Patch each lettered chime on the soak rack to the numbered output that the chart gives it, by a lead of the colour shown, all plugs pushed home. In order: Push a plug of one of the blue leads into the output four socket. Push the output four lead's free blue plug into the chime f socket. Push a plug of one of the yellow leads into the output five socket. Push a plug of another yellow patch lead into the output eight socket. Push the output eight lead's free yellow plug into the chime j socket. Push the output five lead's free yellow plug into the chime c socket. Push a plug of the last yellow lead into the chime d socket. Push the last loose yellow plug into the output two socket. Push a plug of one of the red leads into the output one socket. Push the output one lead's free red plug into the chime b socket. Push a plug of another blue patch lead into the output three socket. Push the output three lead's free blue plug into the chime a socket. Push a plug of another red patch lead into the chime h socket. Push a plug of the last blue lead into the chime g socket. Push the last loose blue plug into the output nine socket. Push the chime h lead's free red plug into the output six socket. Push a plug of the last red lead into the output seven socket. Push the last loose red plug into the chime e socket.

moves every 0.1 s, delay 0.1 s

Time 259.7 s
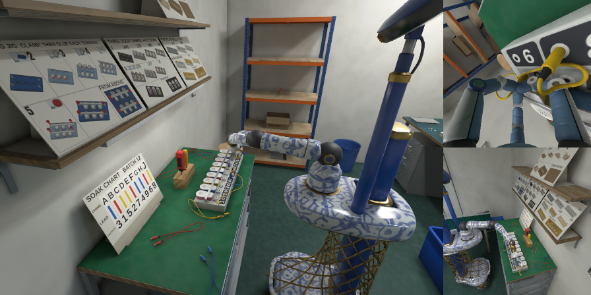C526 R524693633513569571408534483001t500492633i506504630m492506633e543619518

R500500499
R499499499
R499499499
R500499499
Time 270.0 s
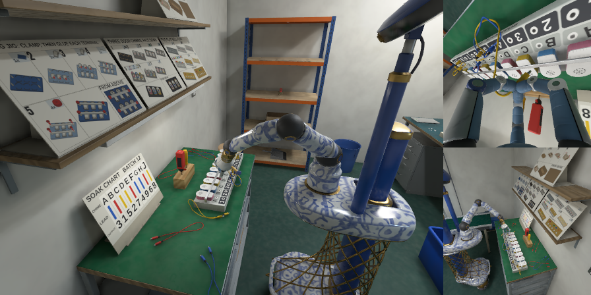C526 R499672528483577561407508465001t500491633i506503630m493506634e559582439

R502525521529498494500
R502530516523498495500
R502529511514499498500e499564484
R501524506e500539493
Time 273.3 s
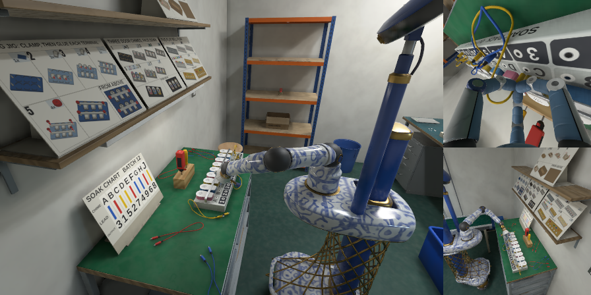C526 R499690537488569571409521464001t500491634i506503630m493506635e551604438

R500500500
hold
hold
hold
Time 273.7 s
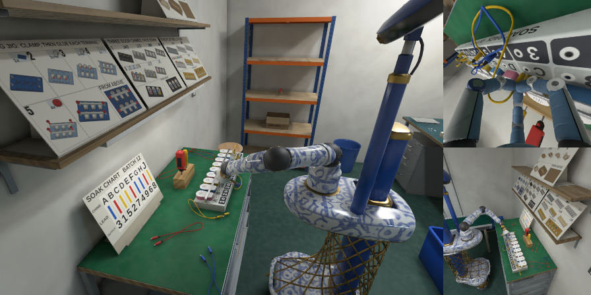C526 R499690537488569571409521464001t500491634i506503630m493506635e551604438

hold
hold
R501498500
R501495500
R500496500499499499500
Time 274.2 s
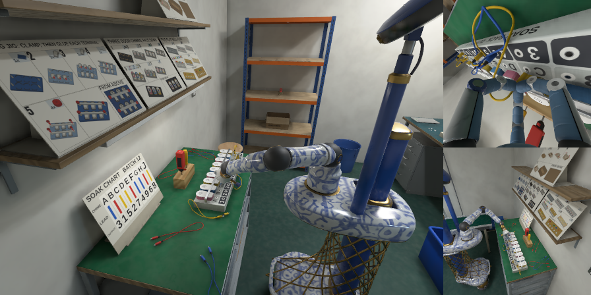C526 R499689537488569571409521464000t500491634i506503630m494506635e551603438

R500499499498498497500t500506496i497499498m509492493
R501500499497497497500
R501500500497498497500
R501501500498499498500
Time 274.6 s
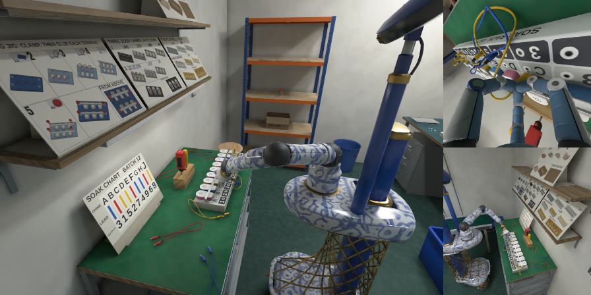C526 R500689537488572568411523460001t500491634i506503631m494506635e550599441

R500502500
R500502500
R500503500
R500503500
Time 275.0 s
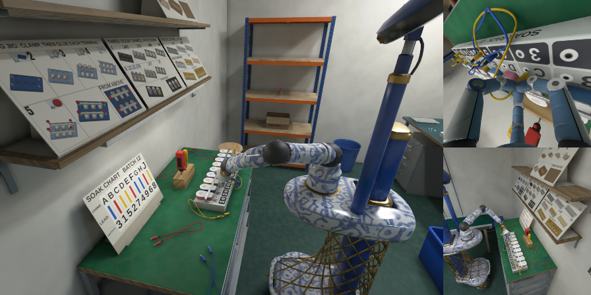C526 R500690537489573568411524460001t500491634i506503631m494506635e550599441

R500503500
R500504500t500508495i495498497m510492491
Rt500509494i494497496m511491490
Rm512491490
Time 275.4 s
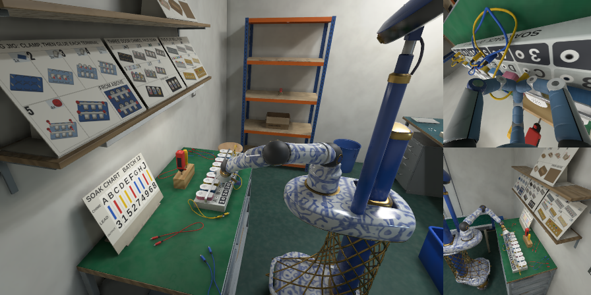C526 R500690537489573568411524460001t500491634i506503630m493506635e550600442

R500504499
hold
hold
R500504500
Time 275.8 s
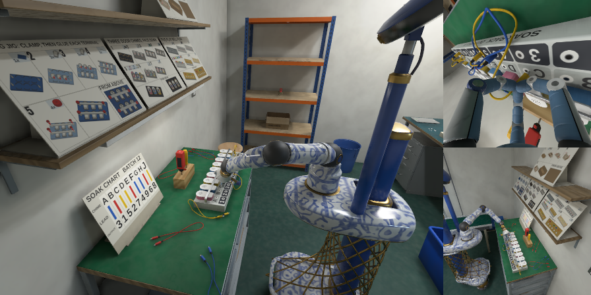C526 R500690537489573568411524460001t500491634i506503630m493506635e550600441

hold
hold
hold
R500502499
R500500499
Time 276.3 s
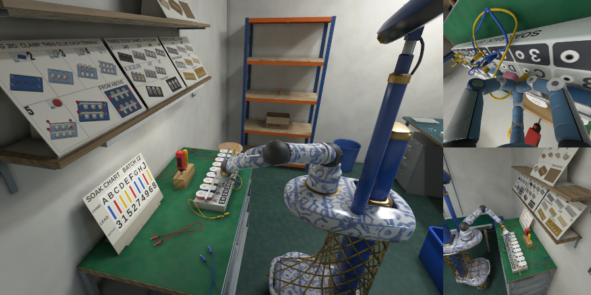C526 R500690537489573568411524460001t500491634i506503630m493506635e550599441

hold
hold
hold
hold
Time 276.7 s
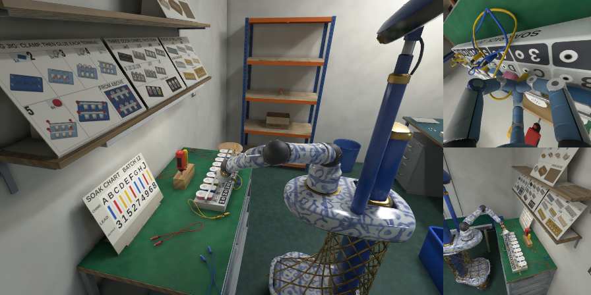C526 R500690537489573568411524460000t500491634i506503630m493506635e550599441

hold
R500498500
R500496500
R500496501503499500500t500508495i495498497m510492491
R500498501506498500500
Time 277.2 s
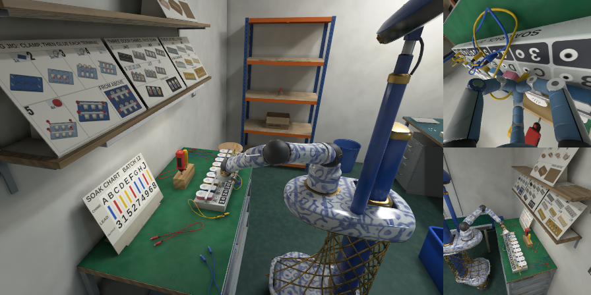C526 R500689537489573568412524460000t500491634i506503631m494506635e550599441

R500500500507498499500
R500501500508499499500
R500501500508499499500
R500501500508498500500
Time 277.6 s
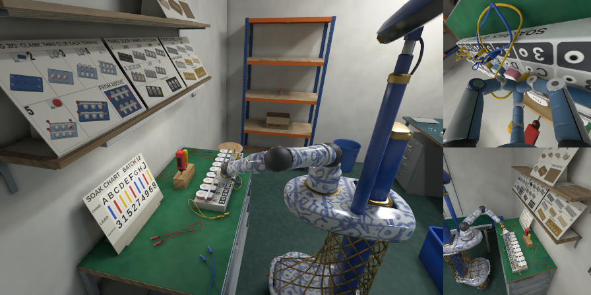C526 R500689537488565575413529461000t500491634i506503631m494506635e552608435

R500501500508498500500
R501500501507498500500
R500501500505499500500
R500502500
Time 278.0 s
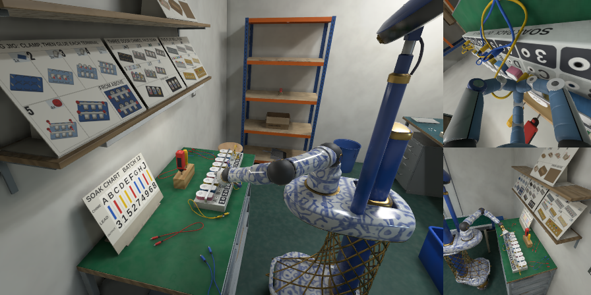C526 R500689537486558580414533461000t500491634i506503631m494506635e554615430

R500503500
R500503500
R500503500
R500502500
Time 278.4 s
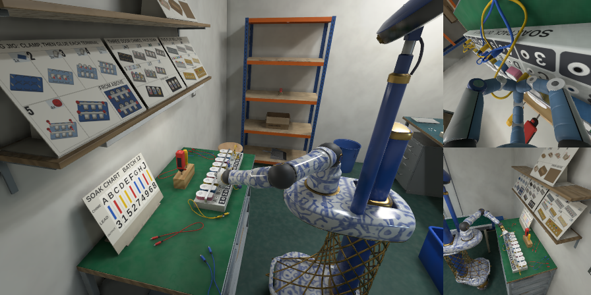C526 R500690537486557581414533462000t500491634i506503631m493506635e554617430

R500503500t500508494i495498496m511491490
Rt500509494i494497496m512491490
hold
hold
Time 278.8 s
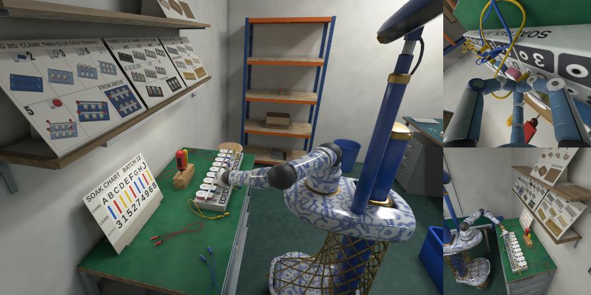C526 R500691537486557581414533462000t500491634i506503631m493506635e554617430

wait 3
R500502500498500499500
R500502499496500499500
R500502500494500499500
R500503500493500499500
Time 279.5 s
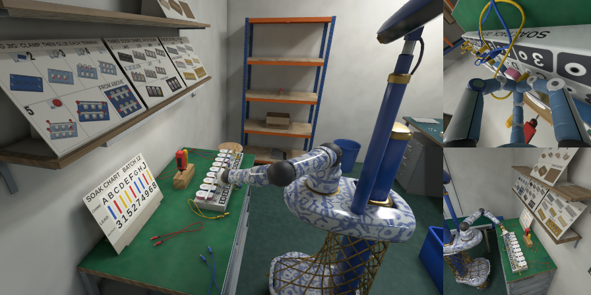C526 R500691537486560579414532460000t500491634i506503631m493506635e553613432

R500502500493500498500
R500502499493500498500
R500502500494500499500
R500502500495500499500
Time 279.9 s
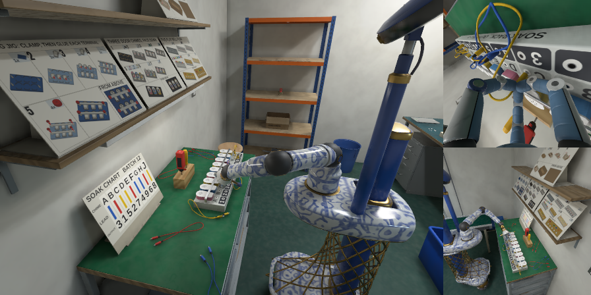C526 R500691537487567573415530458000t500491634i506503631m493506635e551605437

hold
hold
hold
R501504500
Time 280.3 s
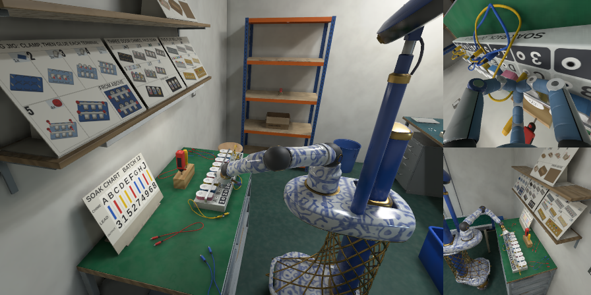C526 R500691536488569572415530457000t500491634i506503631m493506635e550604438

R501505500
R500506500
R500507501
R500507501
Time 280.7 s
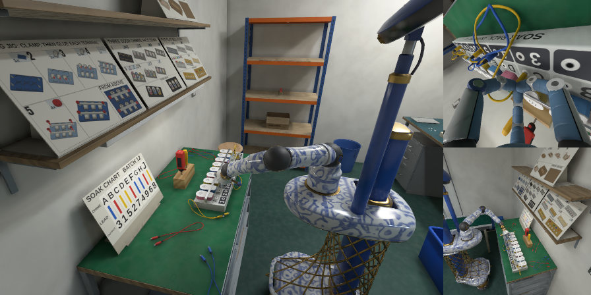C526 R500692536488569572415530457000t500491634i506503631m493506635e550604438

R500507501
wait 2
R500503499
R500501499
R500500499
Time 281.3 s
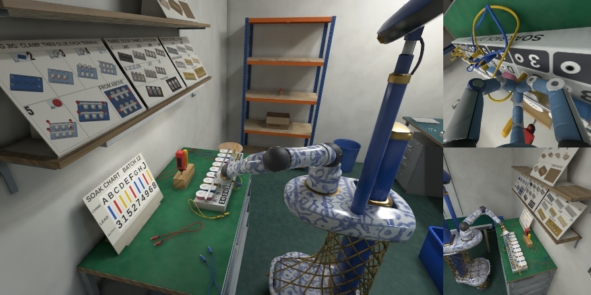C526 R500692537488569572415530457000t500491634i506503631m493506635e550604439

R501499499
hold
hold
R500500499
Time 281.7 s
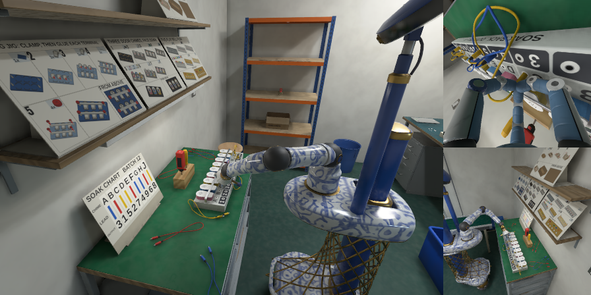C526 R500692536488569571415530457000t500491634i506503631m493506635e550604439

hold
hold
Rt500508494i495498496m511491490
Rt500501496i501501498m503496494
Rt500493498i507505501m494501497
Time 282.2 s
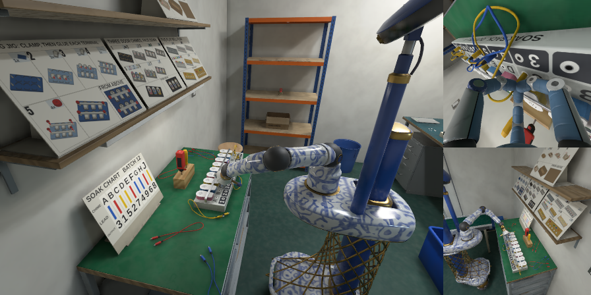C526 R500692536488569571415530457001t500491634i506503631m493506635e550604438

Rt500491499i509506502m491503498
Rt500491501m491503499
Rt500495500
Rt500499500m498501500
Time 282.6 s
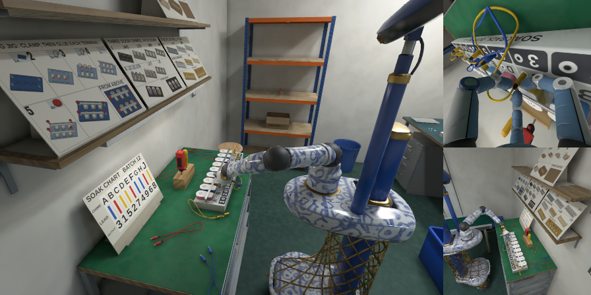C526 R500692536488569571415530457019t500482633i515509633m485509632e550604438

hold
R501496496e502499496
R502488489e508494489
R503479479498499499500e514482487
R503471471494497496500e518466492
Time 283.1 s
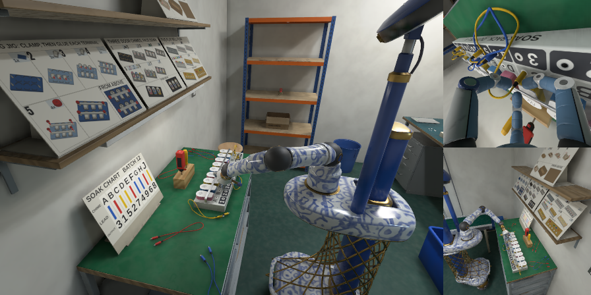C526 R500689533488569571415530457020t500482633i515509633m484509632e553600435

R502470466489494493500
R500472464484492490500
R499478463481490488500
R499484461480488488500
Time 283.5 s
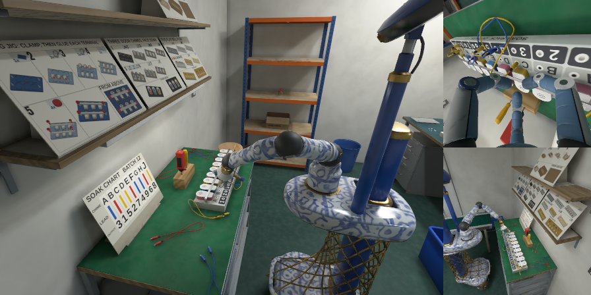C526 R501678518490582557423530444020t500482633i515509633m484509632e560579440

R498492459479487489500
R498499458479486490500
R498507459478485491500e498483531
R499516462478486492500
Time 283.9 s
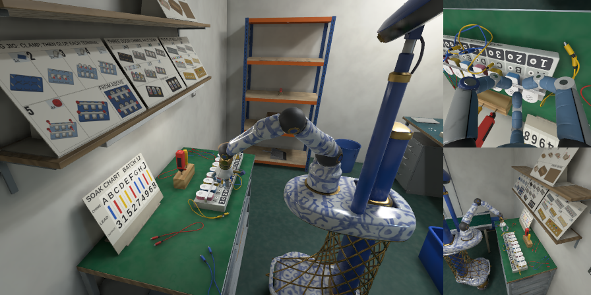C526 R501676501495595531440521423020t500482633i515509633m484509632e562568453

R498523466479487494500
R498528472482488496500
R499528480487491498500
R500525488492496499500
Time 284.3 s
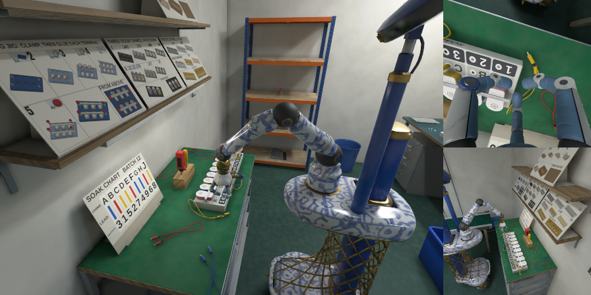C526 R500686487499600505456504410020t500482633i515509633m484509632e557570462

R500518495
R500510498
R500504500
R500501500
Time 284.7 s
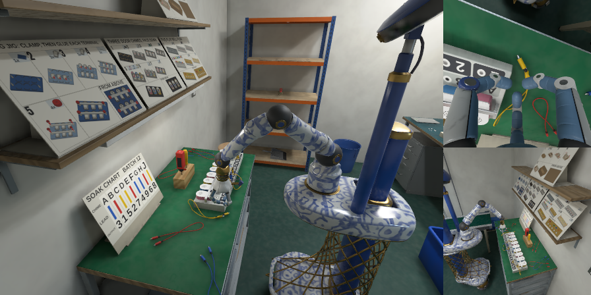C526 R500693485500600500458500409020t500482633i515509633m484509632e554572464

hold
hold
R504510498t500495500i505502500m496502500
R507521497500502500500
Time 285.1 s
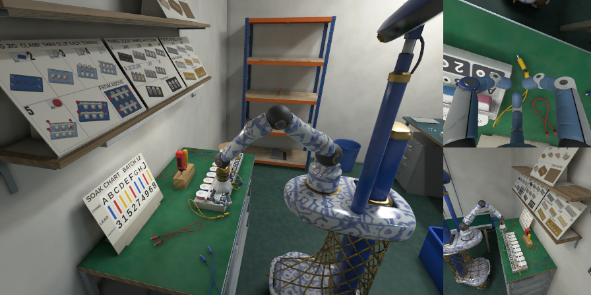C526 R501694484500600500457500409021t500481633i516509633m484509632e554573464

R508527497500503500500i504502500
R508526498500503500500m498501500
R505522498e493512498
R503518499
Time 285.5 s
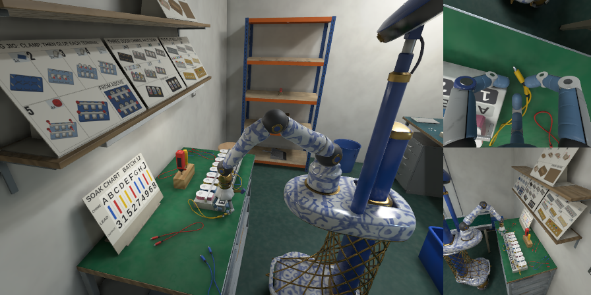C526 R504705483500600500454500411029t500477633i520511633m480511632e550578464

R501513500
R500510500
R500509500
R500509500
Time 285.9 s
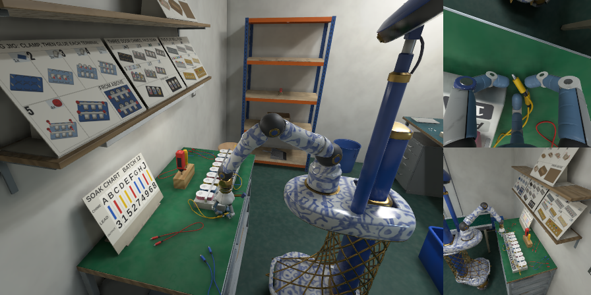C526 R504710483500600500454500411030t500477633i520511633m480511633e548581464

R500506500
hold
Rm500500501
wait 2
R500502500m500500502
R499500499t500500502i501501502
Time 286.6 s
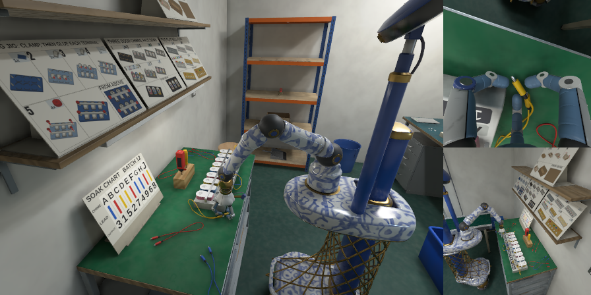C526 R504710483500600500454500411030t500477632i520511632m480511632e548582464

hold
R499501499
R499503499m499501501
R499505499i500501501
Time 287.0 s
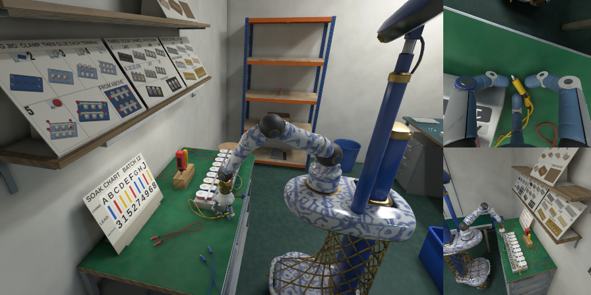C526 R503710483500600500454500411029t500477633i520511633m481511633e548582464

hold
Rm498502501
hold
Ri500502501
Rt500503501i497500501m502500501
R499505499t500505500i496498500m504498500
R499506499
Rt500504500i495498500m504498500
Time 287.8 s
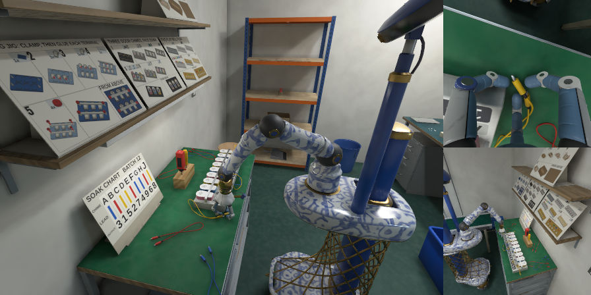C526 R503710483500600500454500411026t500480632i519510632m482510632e548582464

Rt500503500m504498500
R501502499i496498501m504498501
R501498499t500503501i496498501m504498501
R500494500t500503501i496498501m504498501
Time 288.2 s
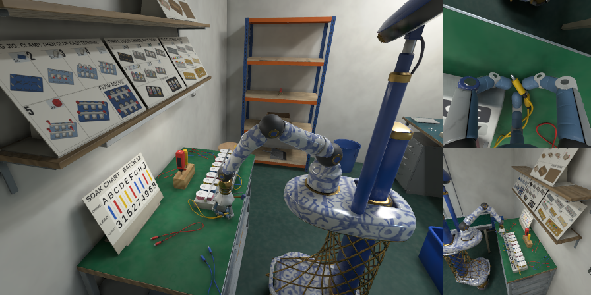C526 R503710483500600500454500411017t500483632i515508633m486508633e548581464

R500489501t500504500i495498500m505498500
R500485500t500500499i499499499m501500499
R500484500t500502498i495497496m504498496
R500486500t500504497i492495493m507496494
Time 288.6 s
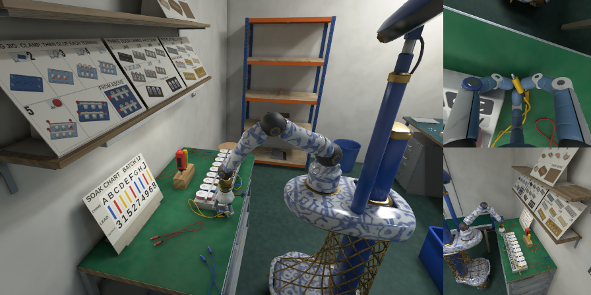C526 R503705483500600500454500411014t500485633i514508634m487507633e550578464

R500489500t500506496i490495492m509495493
R500494500t500505497i490495494m508497495
Rt500503498
Rt500502499i490496494m507500497
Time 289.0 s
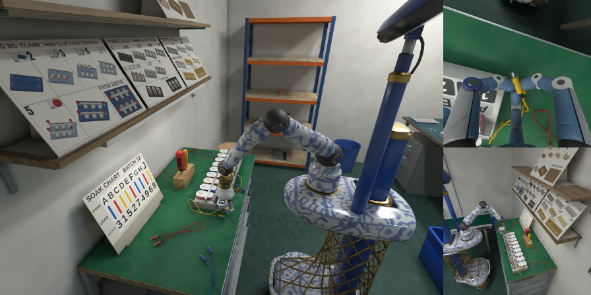C526 R503702483500600500454500411009t500487630i513506632m489504630e552576464

hold
hold
R499499492500508500500
R498498485500516500500e503503482
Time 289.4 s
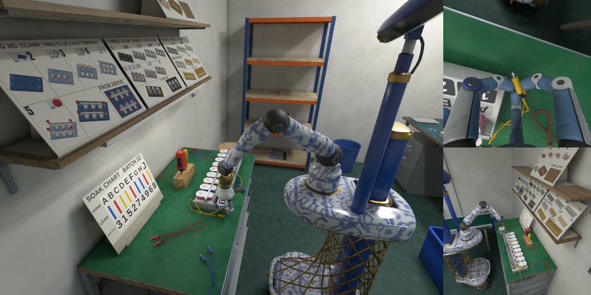C526 R503702483500600500453500412010t500487630i513507632m489504631e552576463

R498499482500525500500m508500497e504505477
R498500484500532500500m508501497e504507477
R498500484500536500500
R497500484500537500500i490496493
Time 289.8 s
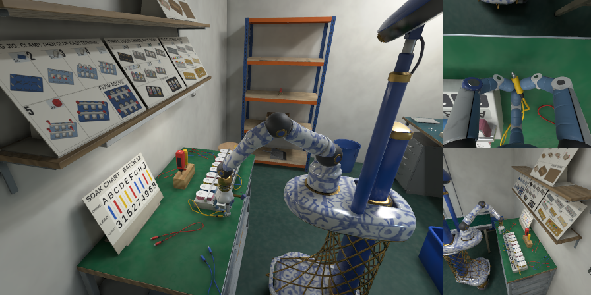C526 R502701475500600500419500441010t500487630i513507632m490505631e553579453

R497501484500538500500t500502499
R498501485500537500500
R498501484500537500500
R498500484500537501500e507511477
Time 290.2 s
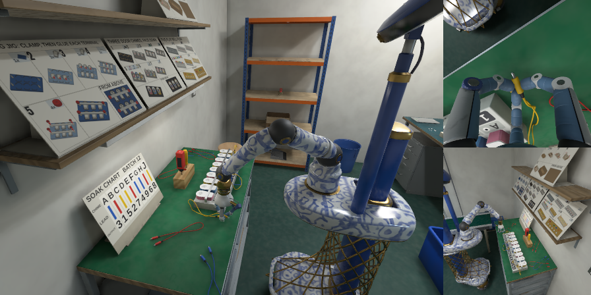C526 R501702469500600500401500484010t500487630i513507632m490505631e555582445

R498501484500537500500e507512478
R498501484500538500500
R498501485500538500500i489495492
R498501484500537500500
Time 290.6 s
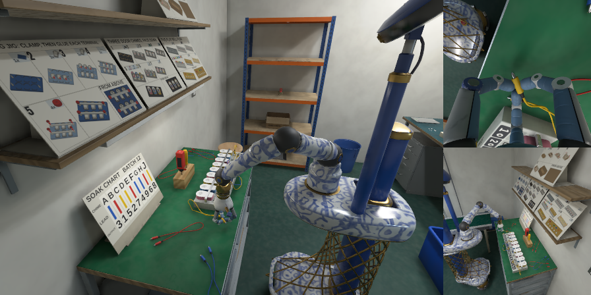C526 R500702462500600500407500537010t500487630i513507632m490505631e558587437

R498502484500536500500m508501496
R498503485500533500500t500501500e506512484
R498507486500524501500
R499510489500514501500i489496492
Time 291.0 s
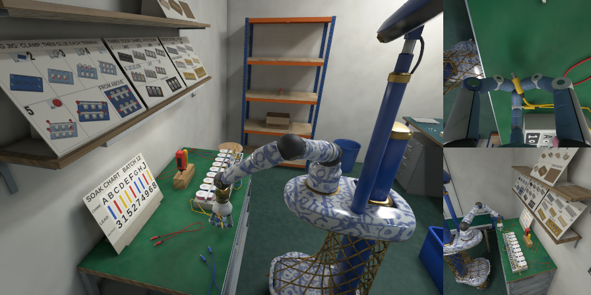C526 R500703456500600500436500577010t500487631i513506632m490505631e560592431

R499509494500506500500
R499505497
hold
hold
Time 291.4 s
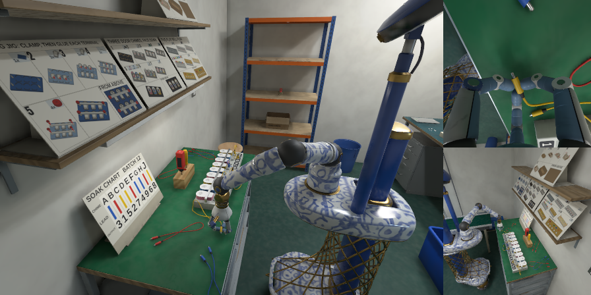C526 R499706453500600500442500582010t500487631i513506632m490505631e560594430

hold
R500504500
R500507500
R500508500
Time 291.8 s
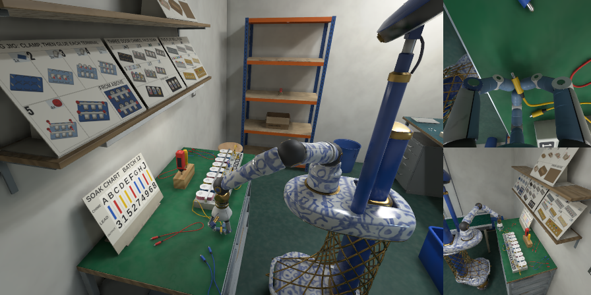C526 R499707453500600500442500582010t500487631i513506632m490505631e559595430

R500506500
R501504500m507501497
R500503500
hold
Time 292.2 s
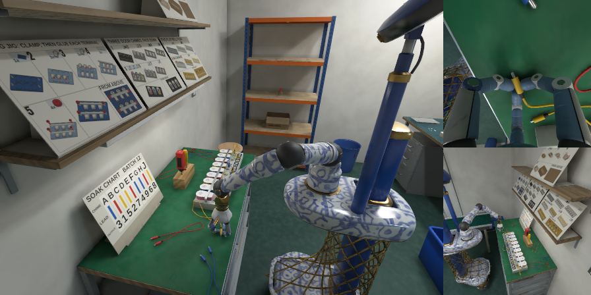C526 R499710453500600500442500582010t500487631i513507632m490505631e559596430

hold
hold
Rt500501500i494498497m504500499
Rt500500499i499500500m501500500
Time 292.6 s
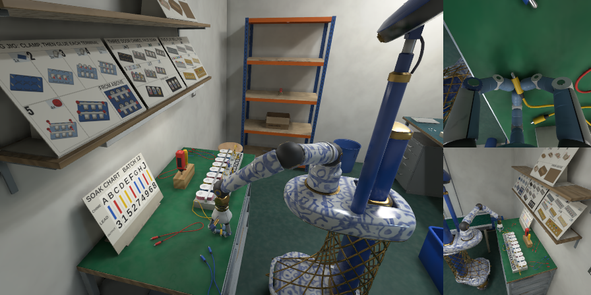C526 R499710453500600500442500582010t500487631i513507631m490506631e559596430

Rt500499500i501500500m499500500
Rt500498500i501501499m499501499
Rt500497500i501501499m498502499
Rt500496500i502501499m498502499
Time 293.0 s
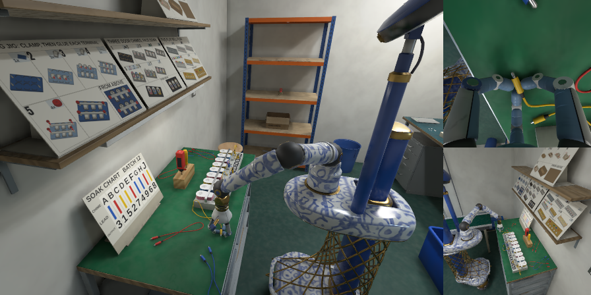C526 R499710453500600500442500582013t500486631i515508632m489506631e559596430

Rt500492501i506504500m492505501
Ri506504501
Ri503503501
Rt500498501i501501501
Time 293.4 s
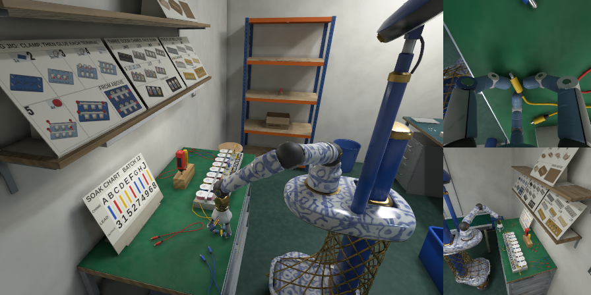C526 R499710453500600500442500582027t500478632i520511632m482510632e559596430

R501495501
R501487501
R500478500
R500472499
